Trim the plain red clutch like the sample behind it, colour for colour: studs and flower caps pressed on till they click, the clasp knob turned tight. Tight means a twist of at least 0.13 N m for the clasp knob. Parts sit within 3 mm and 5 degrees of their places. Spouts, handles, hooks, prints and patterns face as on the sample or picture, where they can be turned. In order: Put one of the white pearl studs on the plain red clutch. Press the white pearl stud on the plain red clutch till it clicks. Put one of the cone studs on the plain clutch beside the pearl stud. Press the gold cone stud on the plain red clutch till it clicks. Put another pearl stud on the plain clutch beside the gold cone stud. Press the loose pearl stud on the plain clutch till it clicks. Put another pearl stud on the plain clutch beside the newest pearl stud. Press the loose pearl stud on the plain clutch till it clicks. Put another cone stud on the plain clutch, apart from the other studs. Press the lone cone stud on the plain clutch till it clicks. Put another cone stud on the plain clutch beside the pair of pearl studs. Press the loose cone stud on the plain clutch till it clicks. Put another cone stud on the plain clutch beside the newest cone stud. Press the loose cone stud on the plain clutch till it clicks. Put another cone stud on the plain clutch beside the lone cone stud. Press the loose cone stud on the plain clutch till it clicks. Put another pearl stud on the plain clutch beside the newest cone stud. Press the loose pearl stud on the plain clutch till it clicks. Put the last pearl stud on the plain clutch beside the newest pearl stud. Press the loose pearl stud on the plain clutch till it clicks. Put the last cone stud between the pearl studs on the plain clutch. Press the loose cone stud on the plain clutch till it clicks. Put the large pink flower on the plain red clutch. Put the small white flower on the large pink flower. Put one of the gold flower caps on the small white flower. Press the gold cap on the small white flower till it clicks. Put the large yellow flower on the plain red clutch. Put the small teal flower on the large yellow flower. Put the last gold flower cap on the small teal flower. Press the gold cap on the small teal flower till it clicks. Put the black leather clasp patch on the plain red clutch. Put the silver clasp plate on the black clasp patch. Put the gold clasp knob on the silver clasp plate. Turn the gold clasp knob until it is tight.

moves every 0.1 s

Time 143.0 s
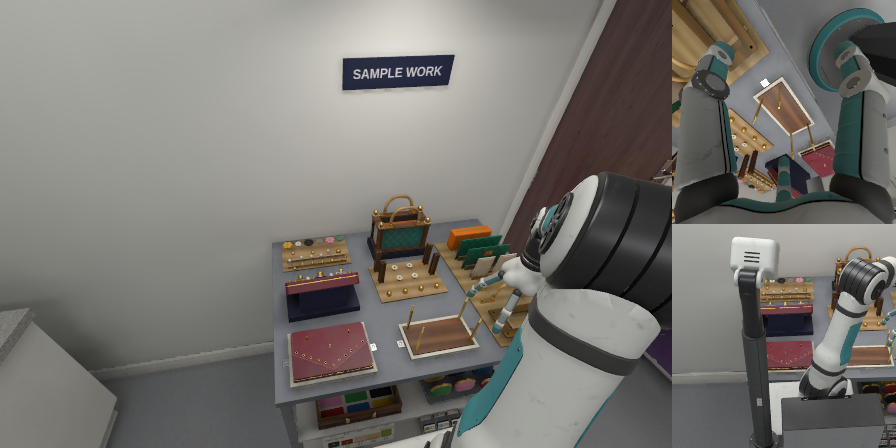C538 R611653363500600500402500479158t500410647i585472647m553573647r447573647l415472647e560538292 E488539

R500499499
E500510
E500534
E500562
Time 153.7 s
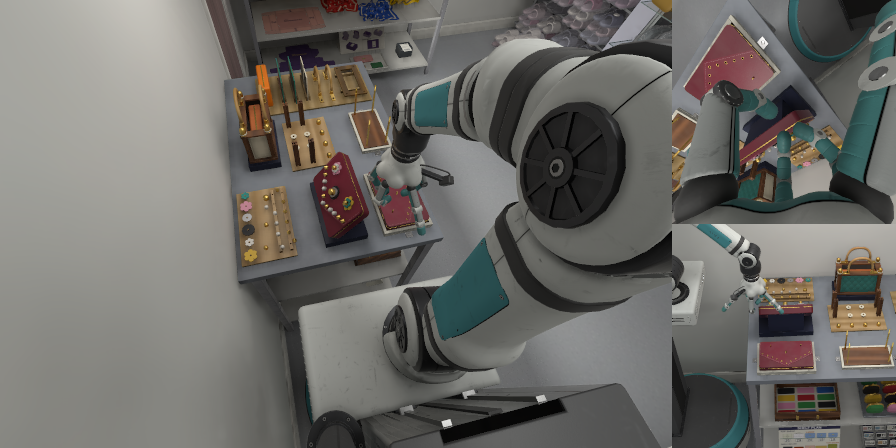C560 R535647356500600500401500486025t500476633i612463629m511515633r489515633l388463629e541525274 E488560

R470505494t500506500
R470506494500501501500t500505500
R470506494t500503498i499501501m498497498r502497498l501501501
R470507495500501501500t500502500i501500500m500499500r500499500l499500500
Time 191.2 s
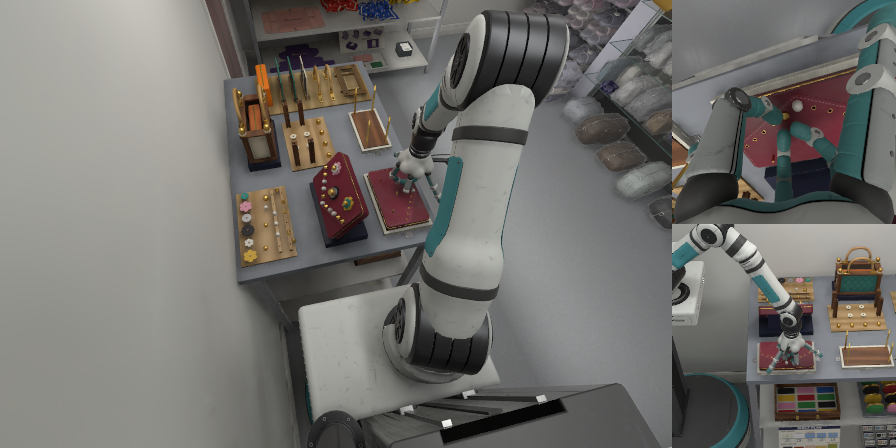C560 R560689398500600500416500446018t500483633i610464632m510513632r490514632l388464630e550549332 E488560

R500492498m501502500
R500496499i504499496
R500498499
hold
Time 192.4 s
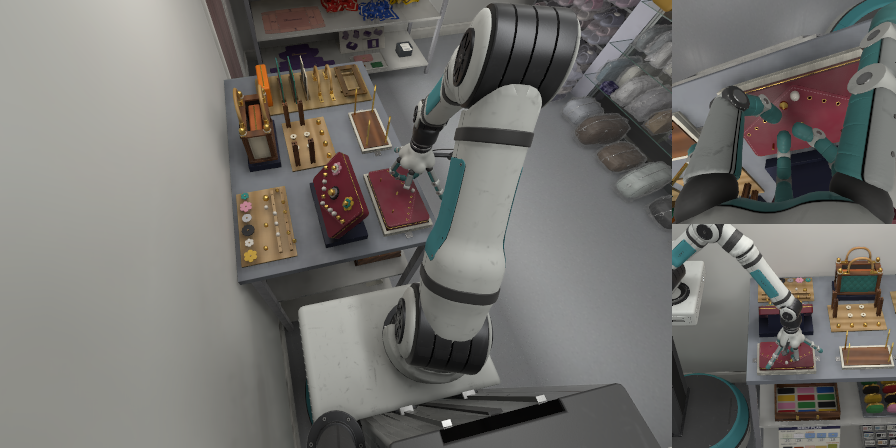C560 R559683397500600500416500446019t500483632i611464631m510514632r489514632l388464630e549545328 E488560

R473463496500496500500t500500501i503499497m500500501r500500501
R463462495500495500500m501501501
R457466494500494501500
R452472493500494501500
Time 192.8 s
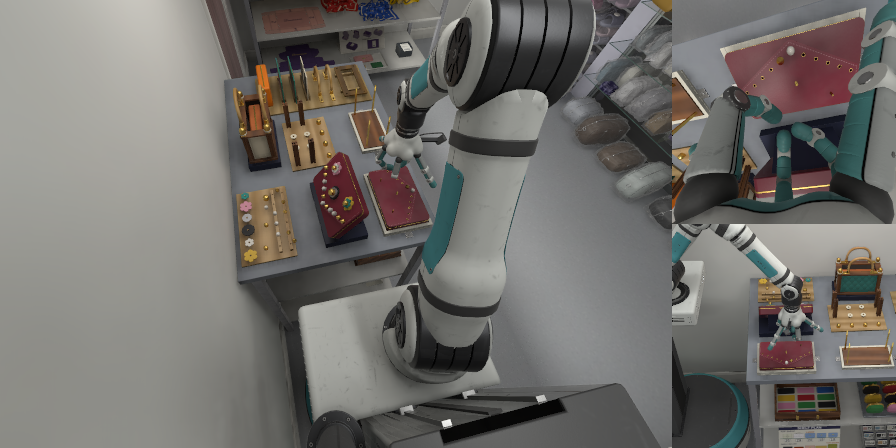C560 R544668396500600501420501439019t500483633i611464631m510514633r490514633l388464630e543538319 E488560

R450476492499494500500
R448479491499494500500
R448482491500494501500
R447486491500494501500
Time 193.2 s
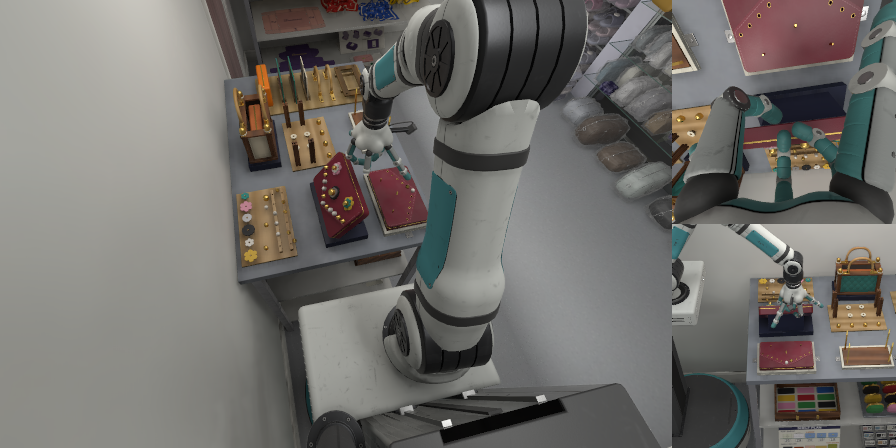C560 R522659392501600500426501433019t500483633i611464631m510514633r490514633l388464630e535534312 E488560

R446489490500494501500
R446492490500493501500
R446495490500493501500
R446499490500494501500
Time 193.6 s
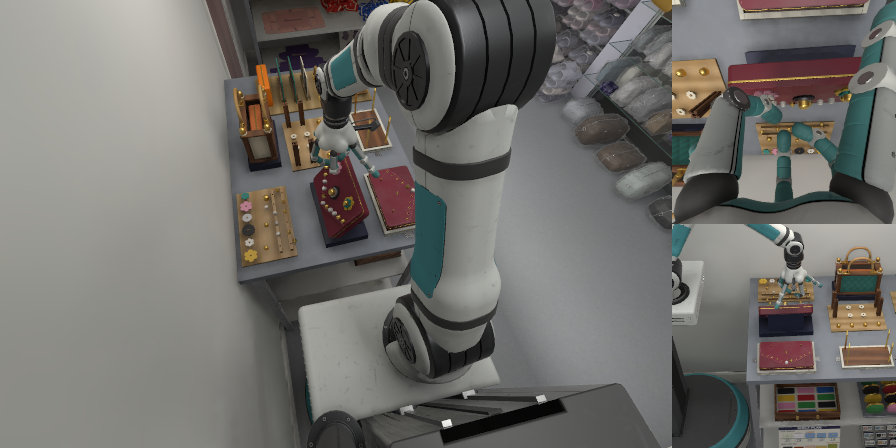C560 R499655388500600500433501426019t500483633i611464631m510514633r490514633l388464630e528534310 E488560

R446503489500494501500
R446507490500494501500
R447511490500494500500
R449517491500494500500
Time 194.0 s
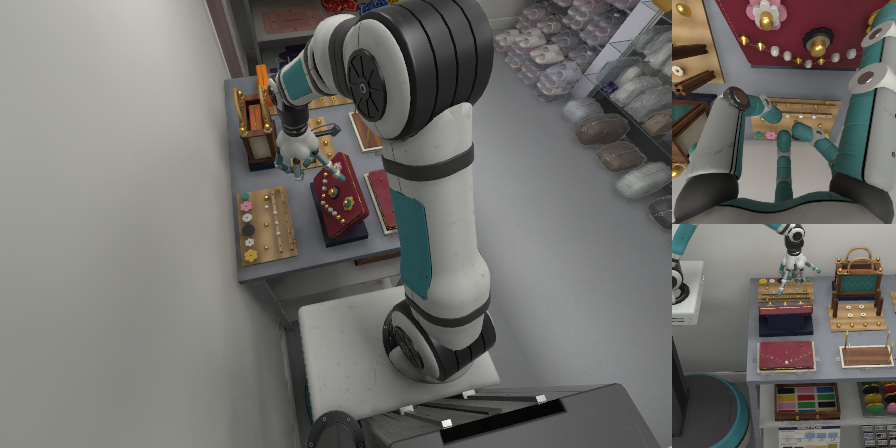C560 R475658384501600500440501420019t500483633i611464631m510514633r490514633l388464630e518538312 E488560

R452523492500494501500
R455529494500494501500
R459534495500494501500
R465541496500494501500
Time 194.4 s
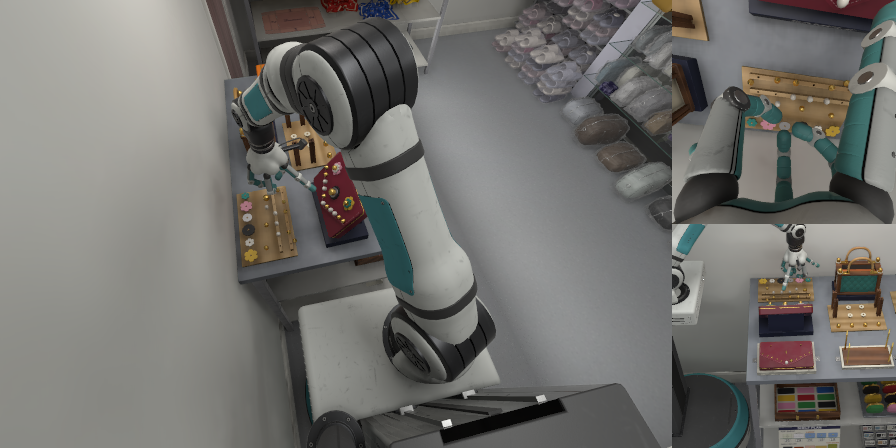C560 R455671381501600500447501415019t500483633i611464631m510514633r490514633l388464630e506547318 E488560

R472545497500494501500
R480544498500495501500
R488538498500496501500
R496527498
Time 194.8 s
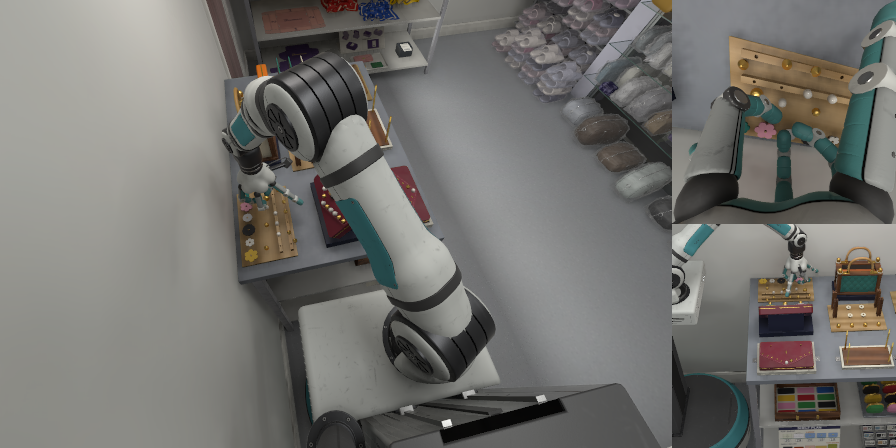C560 R446689381501600499454500411019t500483633i611464631m510514633r490514633l388464630e496558324 E488560

R500516499501499501500
R501507500
R501503500
hold
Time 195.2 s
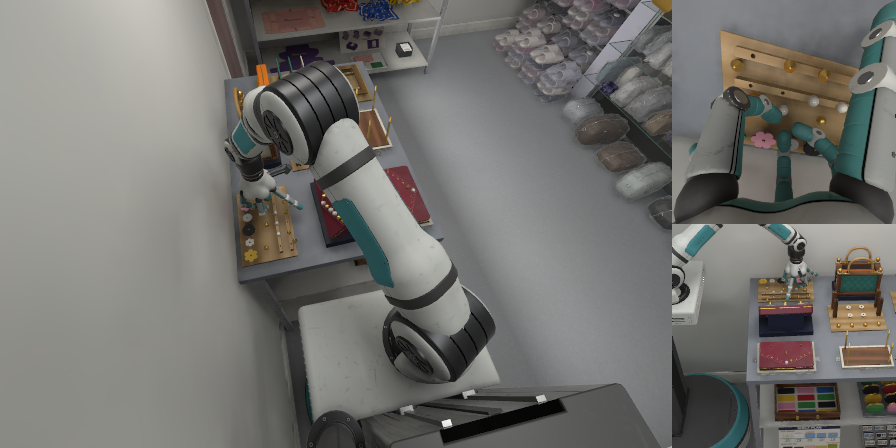C560 R445694381500600500455500411019t500483633i611464631m510514633r490514633l388464630e494561325 E488560

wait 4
R502499499
hold
R502498500
hold
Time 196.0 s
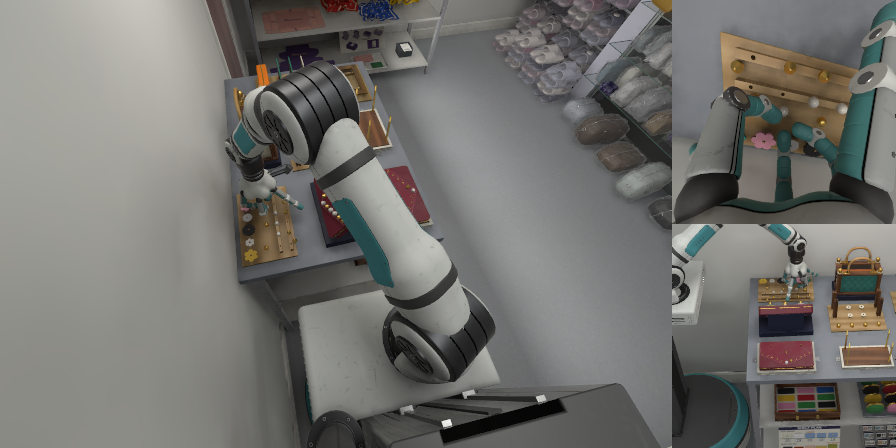C560 R445694381500600500455500411019t500483633i611464631m510514633r490514633l388464630e495561325 E488560

hold
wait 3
R502505499
R502510499
R502511500
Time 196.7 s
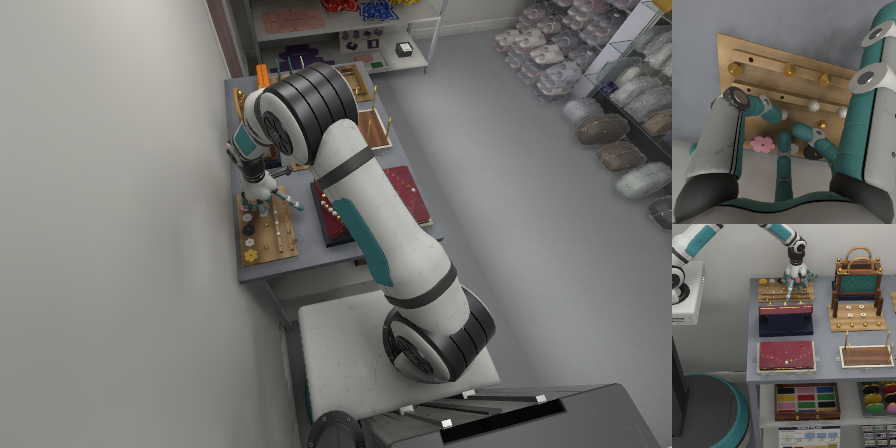C560 R446697381500600500455500411019t500483633i611464631m510514633r490514633l388464630e494562326 E488560

R501509500
R501507499
R501505499
hold
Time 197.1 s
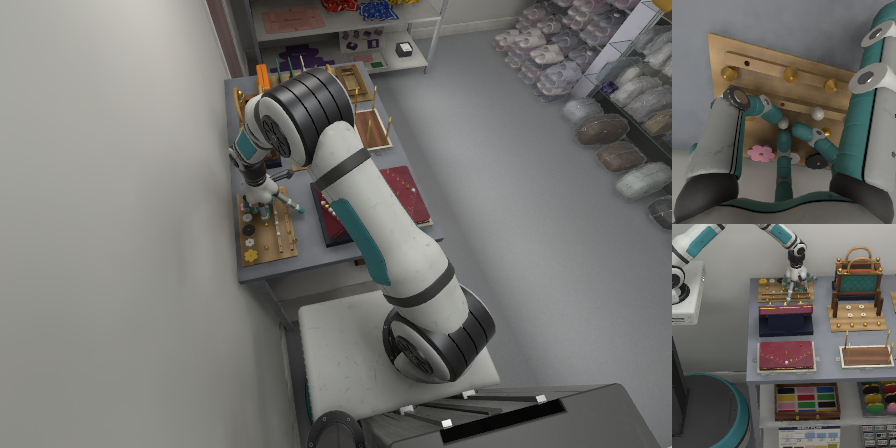C560 R446700381500600500455500411019t500483633i611464631m510514633r490514633l388464630e493564327 E488560

hold
Rt500501500i501500499m499499500r501498499
Rt500505500m497496500r503496499
Rr503496500
Rt500505500i502499498m497496500r503496500
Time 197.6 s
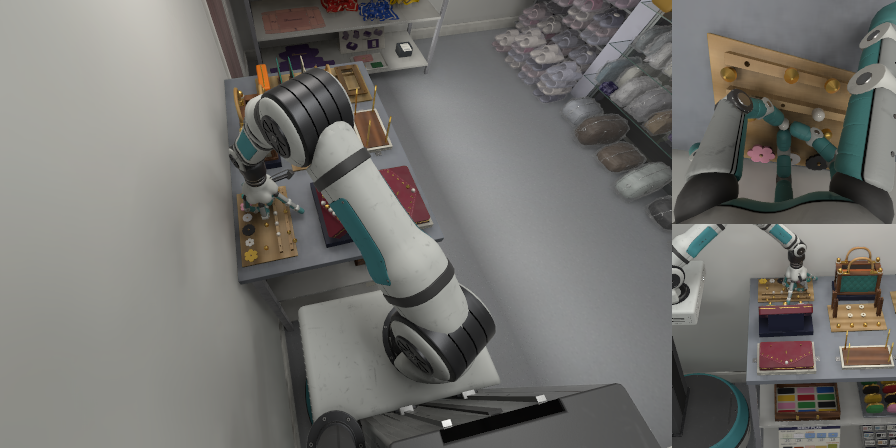C560 R446700381500600500455500411012t500487632i610464631m508511633r492511633l388464630e493564327 E488560

Rt500505500m497496500r503496500
Rt500501499m499499499r501499499
Rt500501498i499500500m499499498r501499498l501500501
Ri497501502l503501502
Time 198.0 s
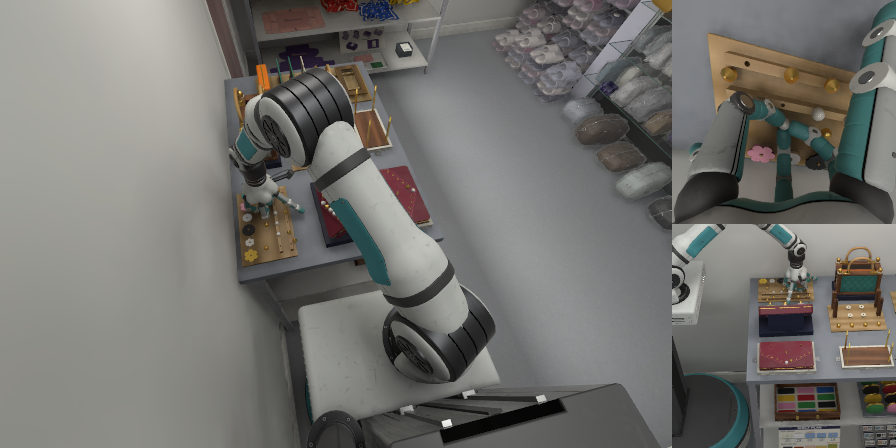C560 R446700381500600500455500411009t500488633i611464631m508510633r492510633l388464630e493564327 E488560

Ri497501503l504501503
Ri499500501l503501503
Rl506502505
hold
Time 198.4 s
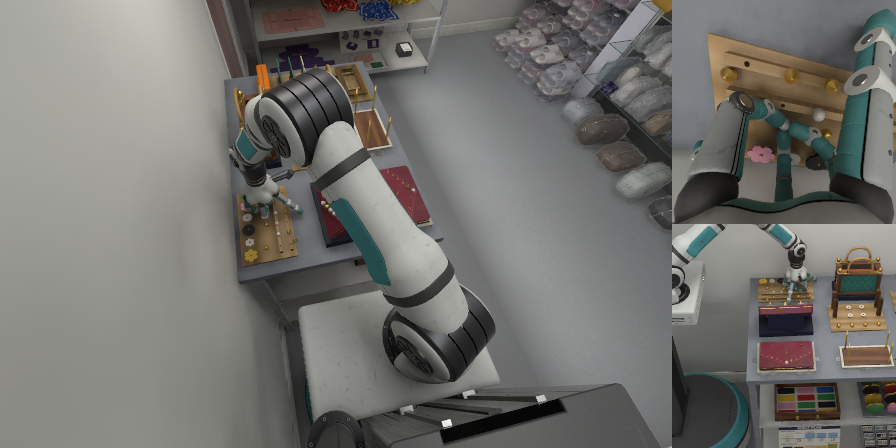C560 R446700381500600500455500411009t500488632i607465635m508510632r492510632l393465634e493564327 E488560

R501497499l503501502
R501495499
R501493499i499501500l501500501
R501490500
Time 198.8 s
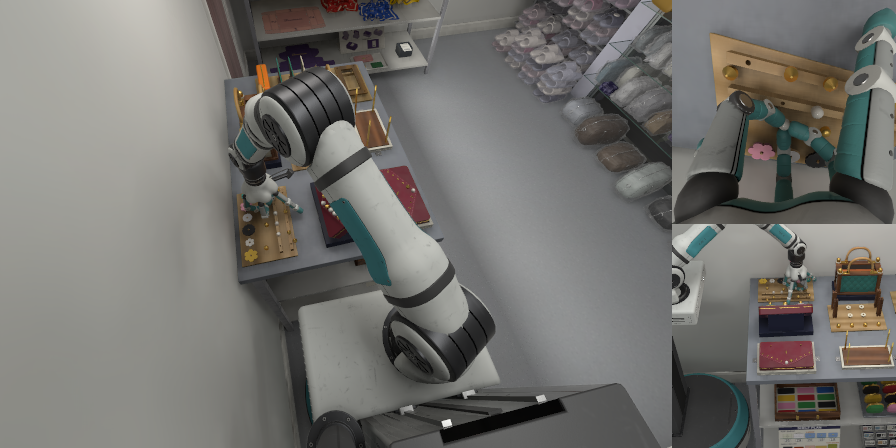C560 R446699381500600500455500411009t500488632i607465635m508510632r492510632l396466637e494564327 E488560

R502482500500501500500
R504471499i496501503l499500499
R507459500500502500500i497501503l497499498
R513451500
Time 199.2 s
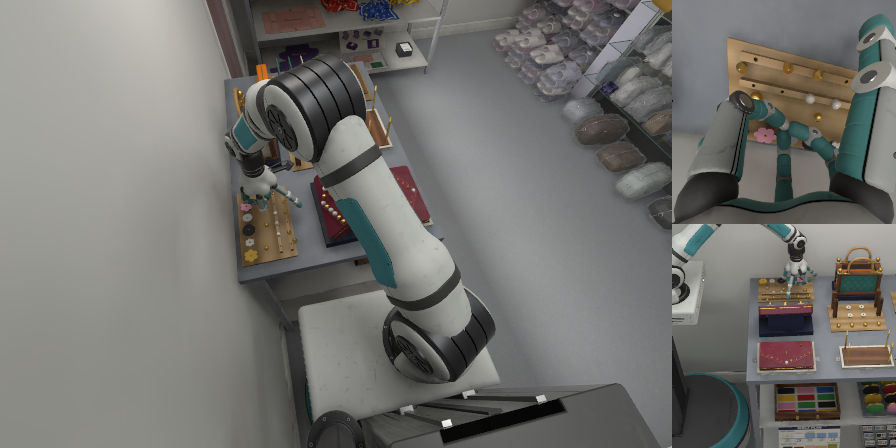C560 R447688381500600500453500412009t500488632i604466637m508510632r492510632l396466637e497557323 E488560

R520448502500502500500i498501501l500500499
R528450503500502500500i499500500l500500499
R536456505499503500500i499500500l501500501
R541462506l502501502
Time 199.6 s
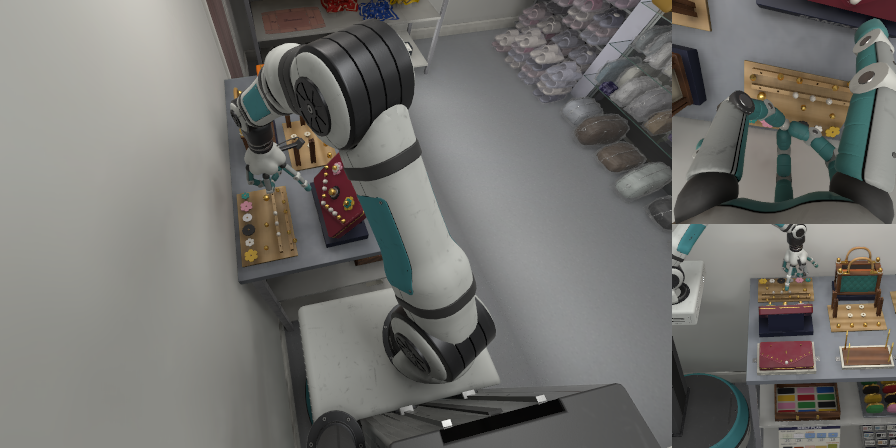C560 R458667383500600500450500413009t500488632i602467638m508510632r492510632l395466636e508545317 E488560

R547469507500502499500
R551474508500502499500l501500500
R553481509500503500500
R554486510500503500500l501500500
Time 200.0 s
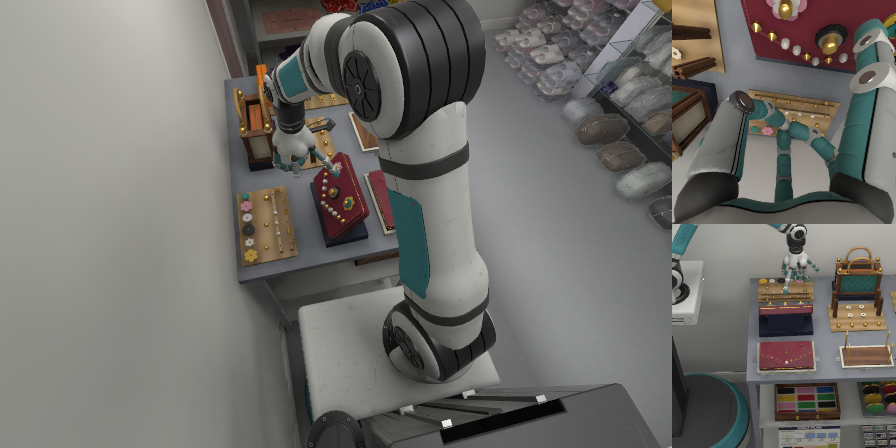C560 R478656387499600500447500415009t500488632i601467638m508510632r492510632l397467637e520537312 E488560

R556492510
R556496510500502499500
R556501510500503499500
R556504510
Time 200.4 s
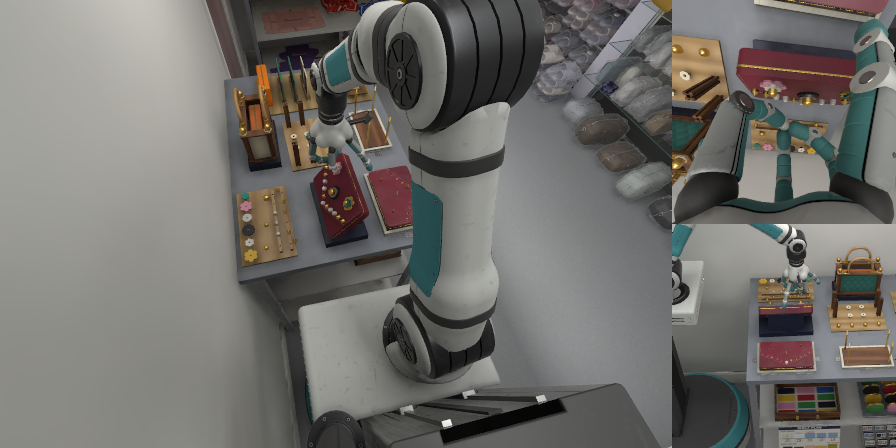C560 R502655391500600500444500417009t500488632i601467638m508510632r492510632l398467638e529535311 E488560

R556507510500502500500
R555510510500503500500
R554514510
R553518510500502499500
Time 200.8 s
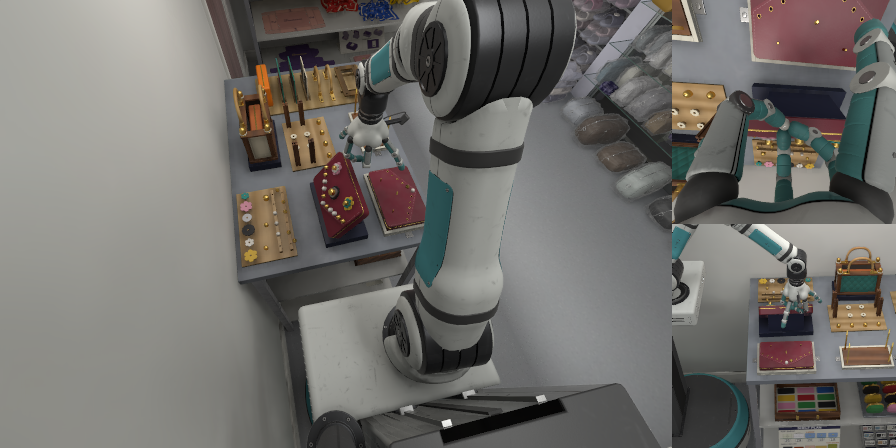C560 R525659396499600500442499419009t500488632i601467638m508510632r492510632l398467638e536536315 E488560

R552521509500502499500
R551525508501503499500
R547529507
R543533506501502500500
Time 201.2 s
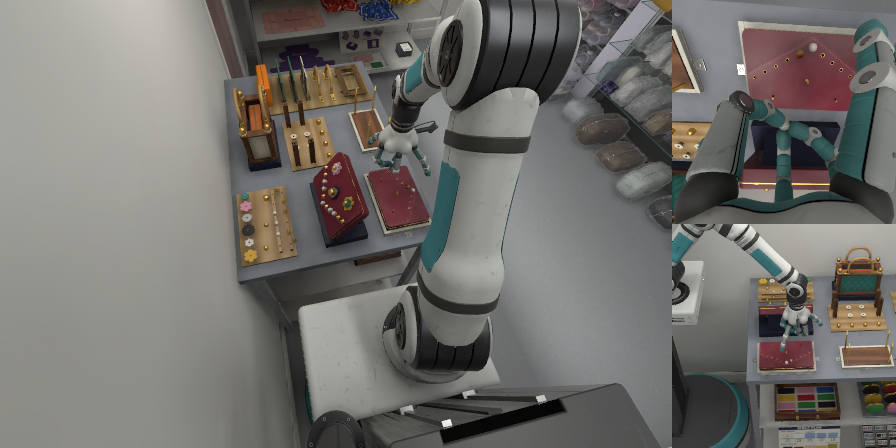C560 R546670400500600500439500421009t500488632i601467638m508510632r492510632l398467638e543541323 E488560

R533534505500502500500
R523533503500502499500
R512524501
R505515499
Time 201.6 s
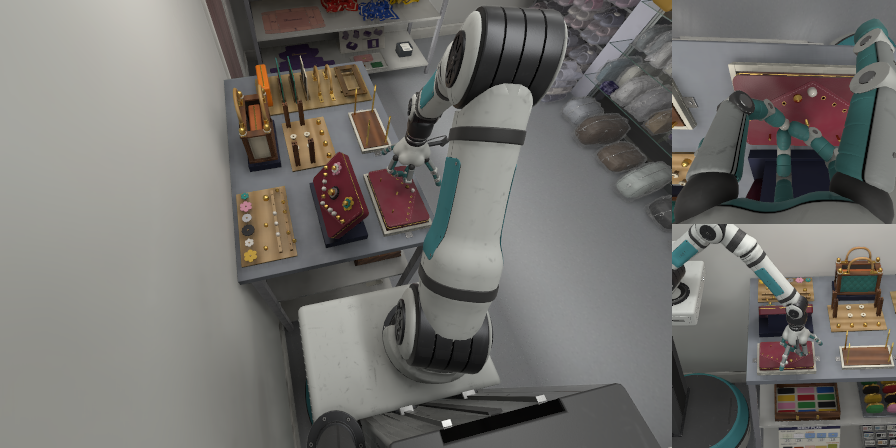C560 R556684402500600499437499422009t500488632i601467638m508510632r492510632l398467638e548548331 E488560

R501506499
R500503499
hold
hold
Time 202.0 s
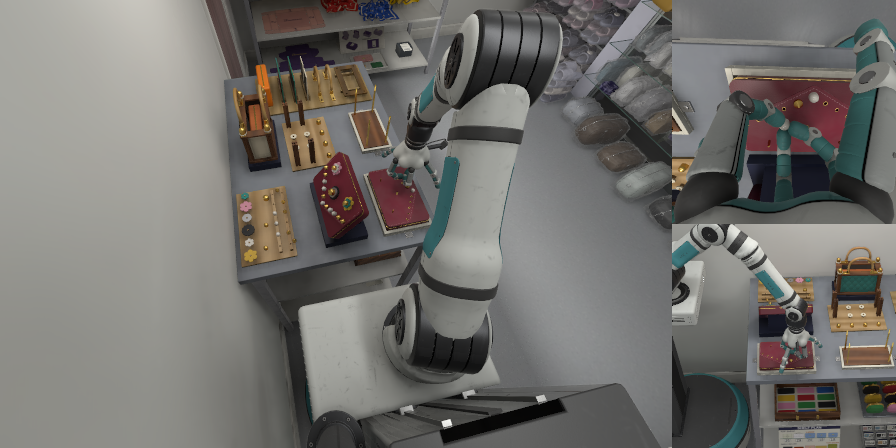C560 R557686402500600500437500422009t500488632i601467638m508510632r492510632l398467638e548549332 E488560

hold
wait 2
R499499498
hold
hold
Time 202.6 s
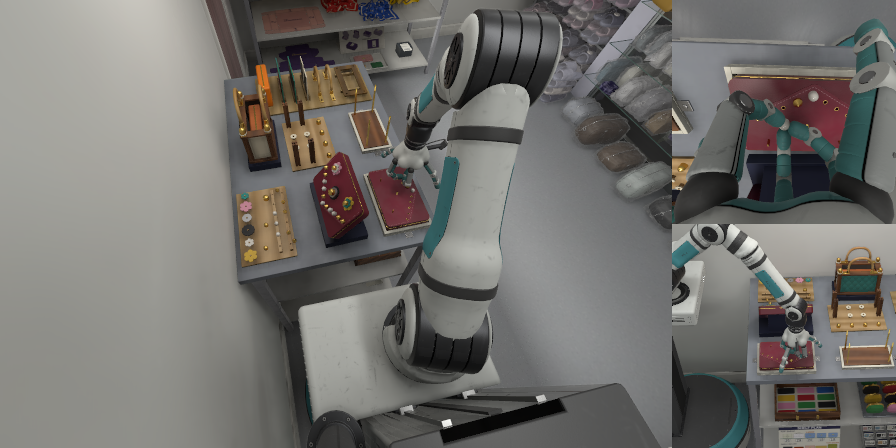C560 R556686402500600500437500422009t500488632i601467638m508510632r492510632l398467638e548549332 E488560

hold
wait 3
R501505500
R501510500
R501512499
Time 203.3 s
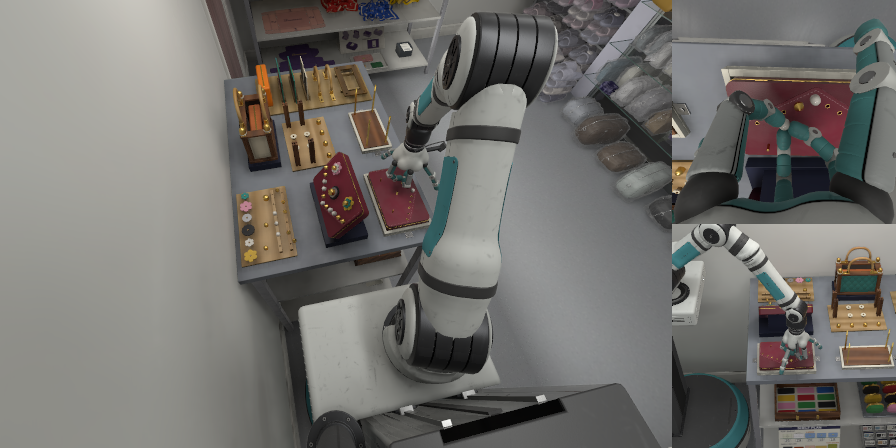C560 R556689402500600500437500422009t500488632i601467638m508510632r492510632l398467638e548550333 E488560

R500510499
R500507499
R500503500
R500501499
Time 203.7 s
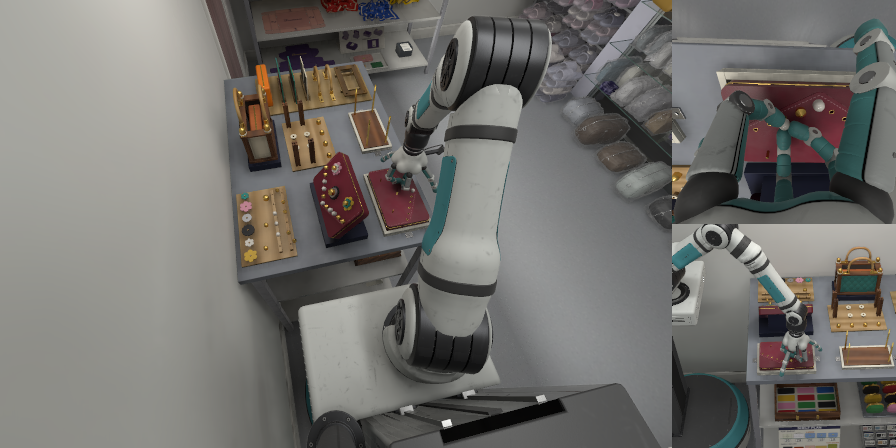C560 R556692402500600500437500422009t500488632i601467638m508510632r492510632l398467638e549552335 E488560

hold
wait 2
R501500500
R501501500
R501502499
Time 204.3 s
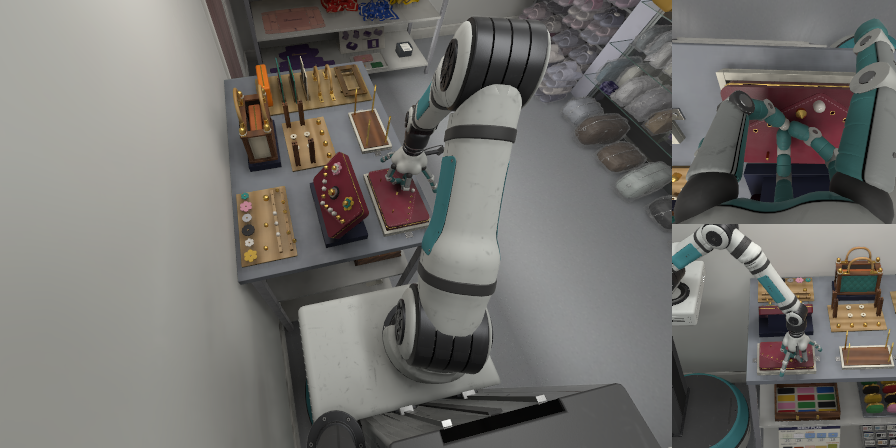C560 R556692402500600500437500422009t500488632i601467638m508510632r492510632l398467638e549552336 E488560

R500502499
hold
hold
R501500499
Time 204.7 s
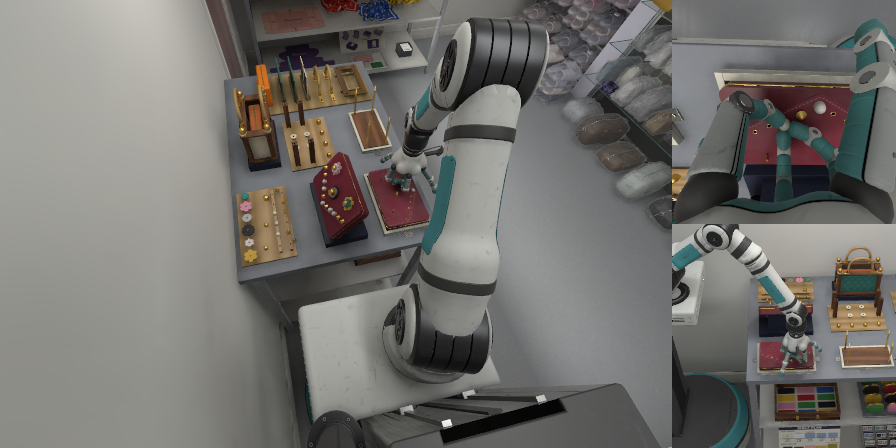C560 R556693402500600500437500422009t500488632i601467638m508510632r492510632l398467638e549553336 E488560

hold
hold
hold
R500493499
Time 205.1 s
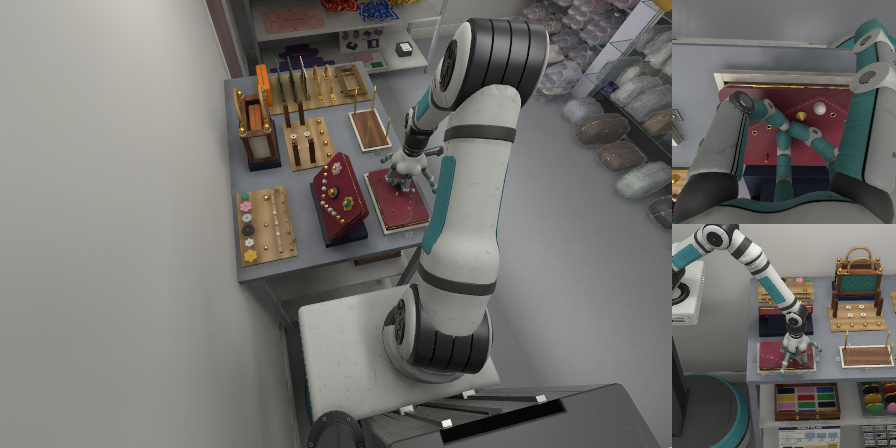C560 R556693402500600500437500422009t500488632i601467638m508510632r492510632l398467638e549553336 E488560

R500488499
R500486499
R500486499
R500489499
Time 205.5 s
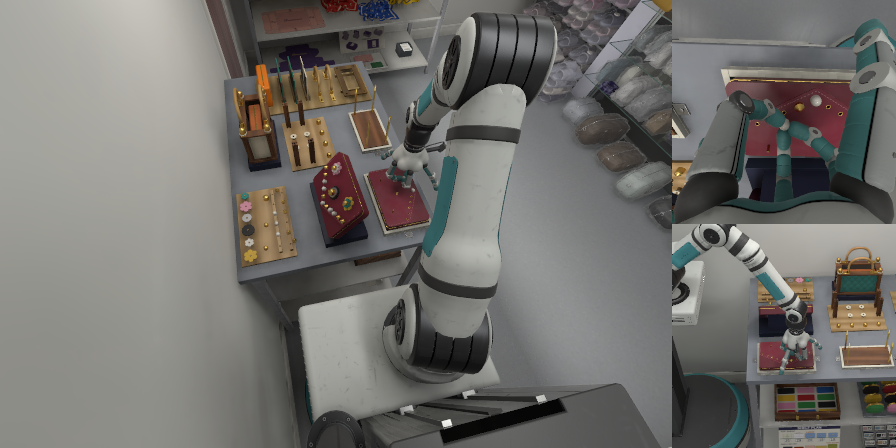C560 R556688402500600500437500422009t500488632i601467638m508510632r492510632l398467638e548550333 E488560

R500493499
hold
R501498499
hold
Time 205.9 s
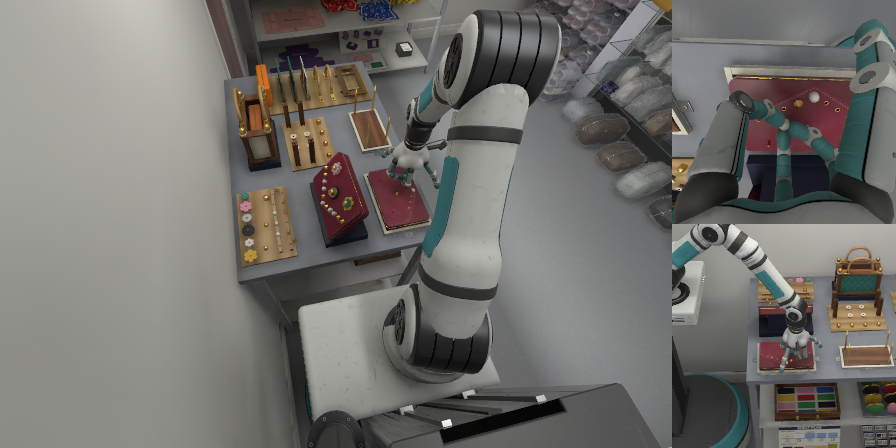C560 R556686402500600500437500422009t500488632i601467638m508510632r492510632l398467638e548549332 E488560

hold
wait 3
R500505499
R500510499
R500511499
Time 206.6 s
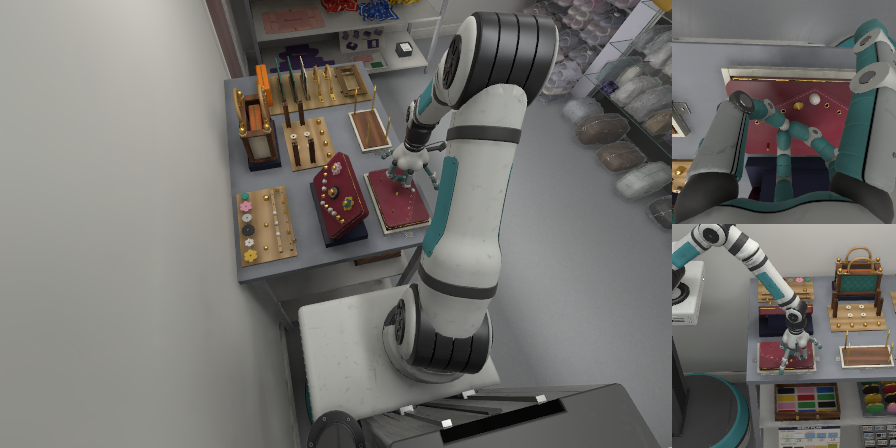C560 R556688402500600500437500422009t500488632i601467638m508510632r492510632l398467638e549550334 E488560

R500509499
R500507499
R500504499
hold
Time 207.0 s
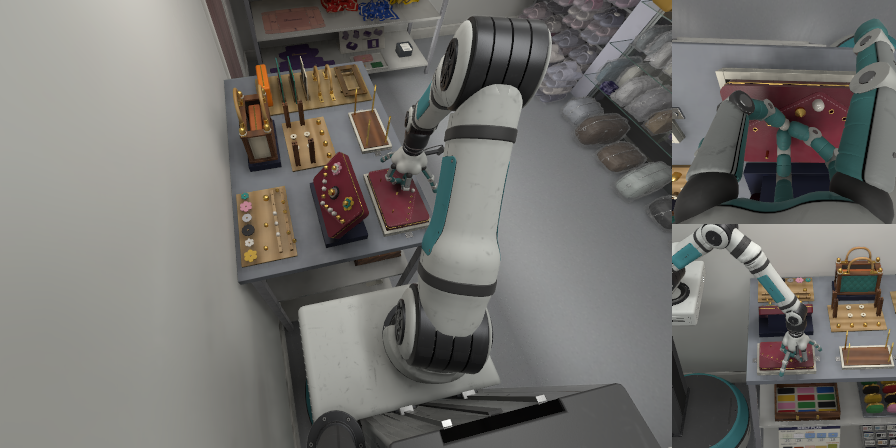C560 R556692402500600500437500422009t500488632i601467638m508510632r492510632l398467638e549552335 E488560

hold
hold
R501500499t500502498r500499500
R501501500
R501502500
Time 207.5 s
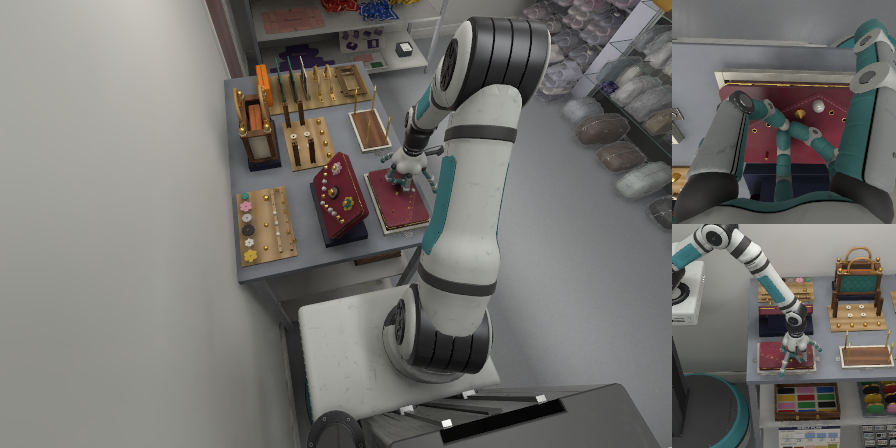C560 R556692402500600500437500422009t500488632i601467638m508510632r492510633l398467638e549552336 E488560

R500502499
hold
hold
hold
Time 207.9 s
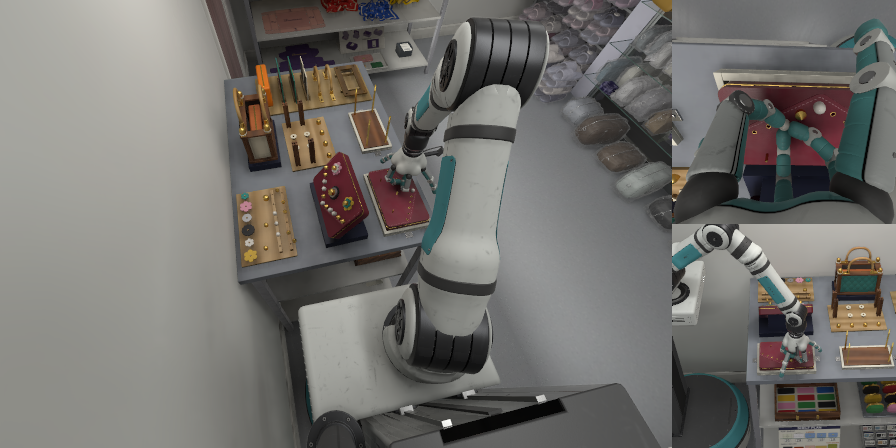C560 R556693402500600500437500422009t500488632i601467638m507511632r492510633l398467638e549553336 E488560

hold
R500494499
R500488499
R501485499
R501486499
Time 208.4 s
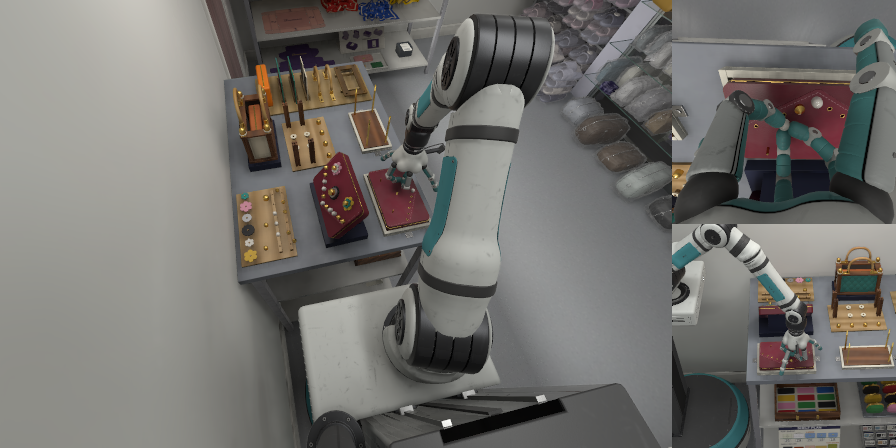C560 R556689402500600500437500422009t500488632i601467638m507511632r492510633l398467638e549551334 E488560

R500490499
R500493500t500501500m500498499r502499499
hold
hold
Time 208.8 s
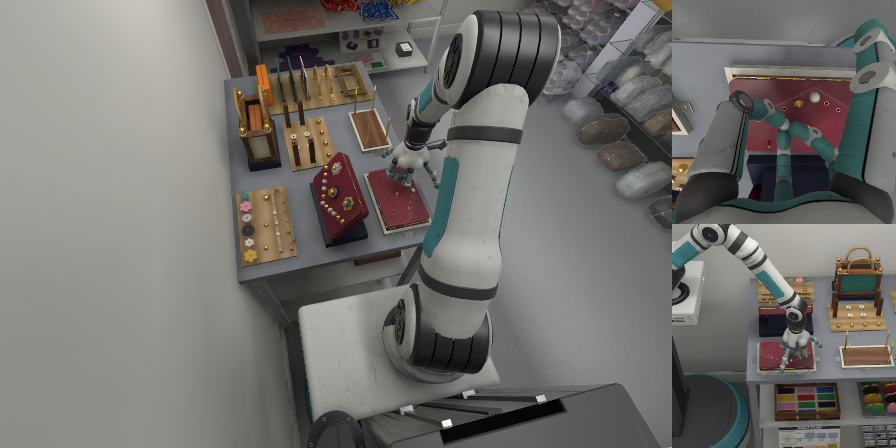C560 R556686402500600500437500422009t500488632i601467638m508510632r492510633l398467638e548549333 E488560

hold
hold
hold
hold
R501504499
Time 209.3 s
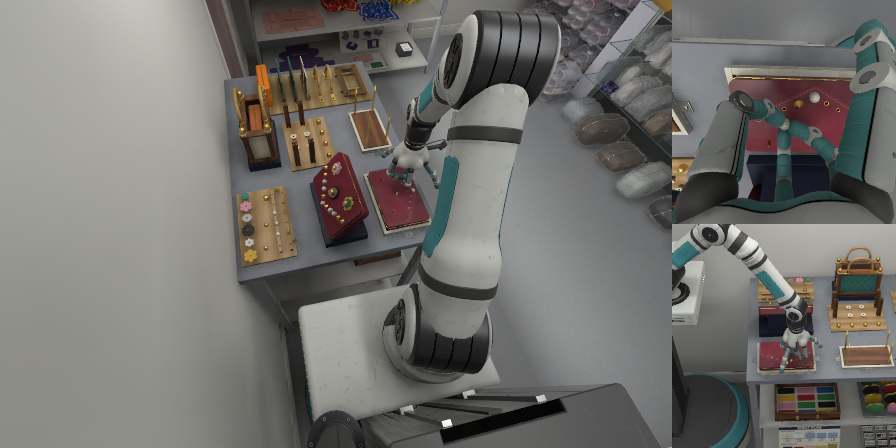C560 R556687402500600500437500422009t500488632i601467638m508510632r493510633l398467638e548549333 E488560

R501509499
R501511499
R500509499
R500506499
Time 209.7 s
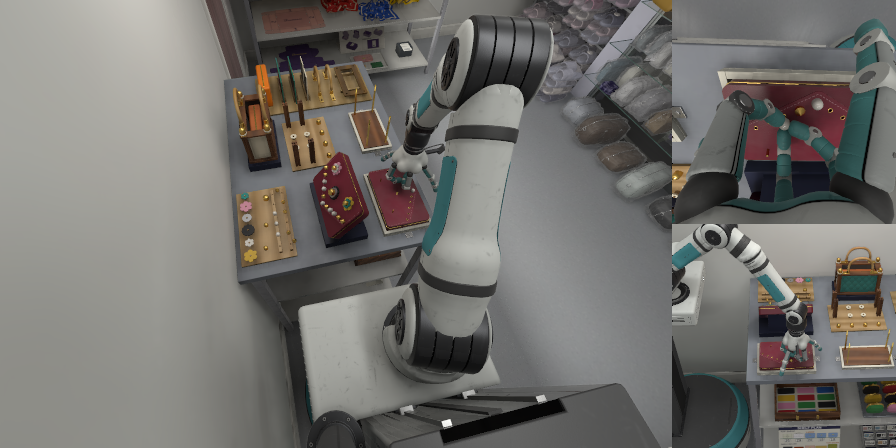C560 R556691402500600500437500422009t500488632i601467638m508510632r493510633l398467638e549551335 E488560

R500503499
R501501499t500502498m499500499r500499499
hold
hold
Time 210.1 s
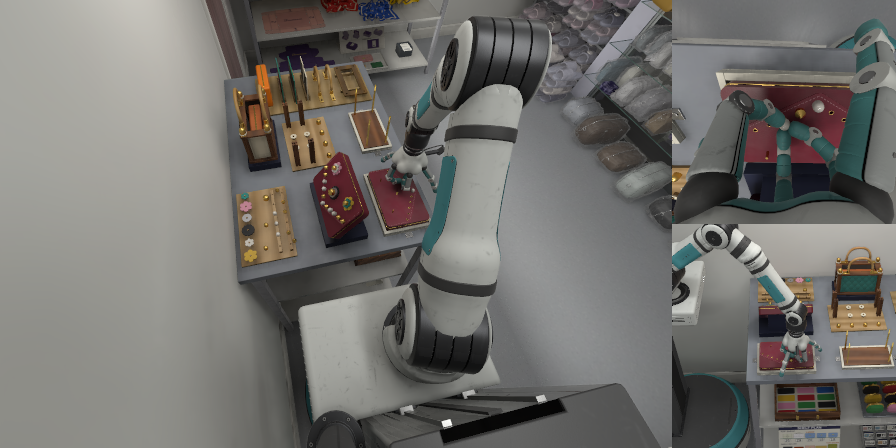C560 R557692402500600500437500422009t500488632i601467638m508511632r492510632l398467638e549552335 E488560

hold
R500500499
R500502499
R500502499
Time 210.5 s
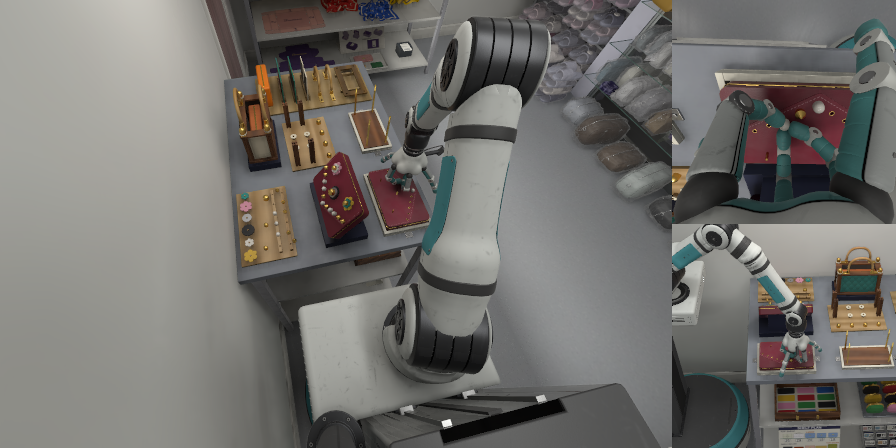C560 R556692402500600500437500422010t500488632i601467638m508511632r492510632l398467638e549552336 E488560

R500502500
hold
hold
hold
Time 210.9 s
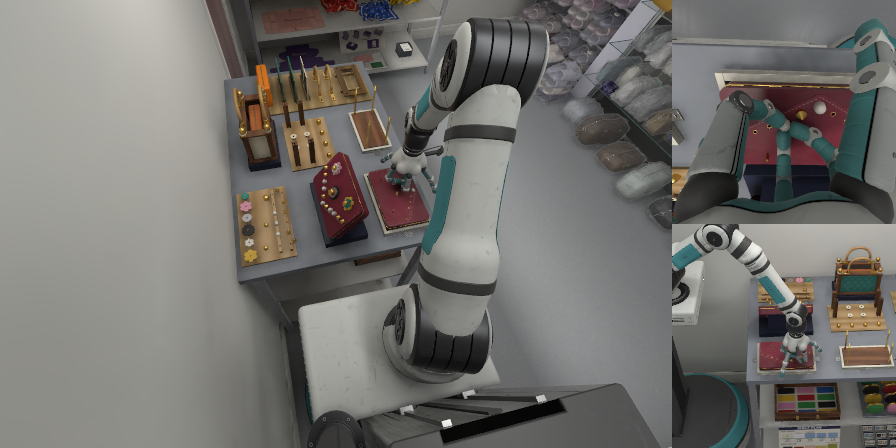C560 R556693402500600500437500422009t500488631i601467638m508511632r492510632l398467638e549553336 E488560

R500495499
R500489498
R500486498
R500486499
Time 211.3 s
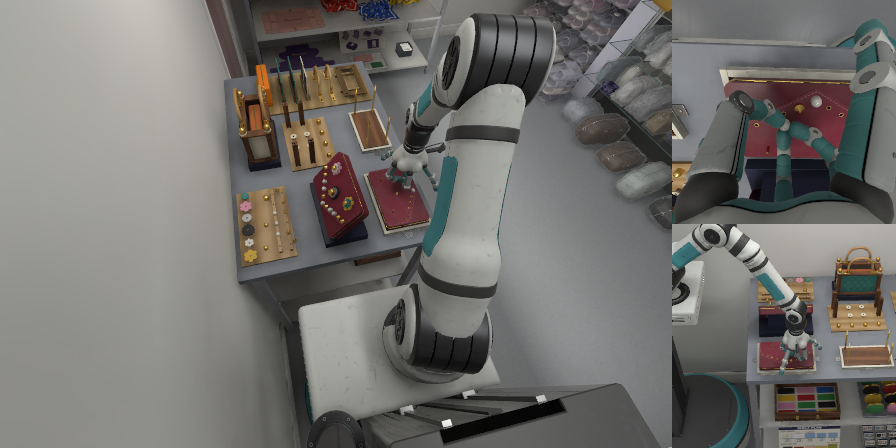C560 R556689402500600500437500422009t500488631i601467638m508511632r492510632l398467638e549551334 E488560

R500489499
R500493500
R501496499
hold
